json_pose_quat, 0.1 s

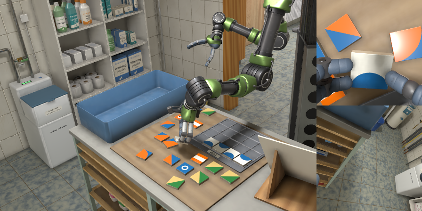R 446 -161 126, 73 46 -50, 68 -45 58, 126, tips 0 -75 146, 12 74 147, -12 74 147. L 469 575 60, 26 24 -93, 26 -95 -17, 36, tips 0 27 129, 12 -26 131, -12 -26 131. Base. Camera 306 1659 815, 19 -86 -48, -98 -16 -10
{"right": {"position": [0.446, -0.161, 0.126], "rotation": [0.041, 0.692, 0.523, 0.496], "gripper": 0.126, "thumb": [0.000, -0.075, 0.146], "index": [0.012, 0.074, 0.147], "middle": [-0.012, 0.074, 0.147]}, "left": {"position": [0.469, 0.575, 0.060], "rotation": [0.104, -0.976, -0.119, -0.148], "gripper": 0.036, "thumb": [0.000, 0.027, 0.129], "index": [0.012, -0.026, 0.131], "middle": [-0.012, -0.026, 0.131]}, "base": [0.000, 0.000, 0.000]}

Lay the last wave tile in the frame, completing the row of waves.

{"right": {"position": [0.446, -0.162, 0.126]}, "left": {"position": [0.420, 0.526, 0.050], "rotation": [0.020, -0.945, -0.319, -0.065], "gripper": 0.021, "thumb": [0.000, 0.019, 0.126], "index": [0.012, -0.020, 0.129], "middle": [-0.012, -0.020, 0.129]}}
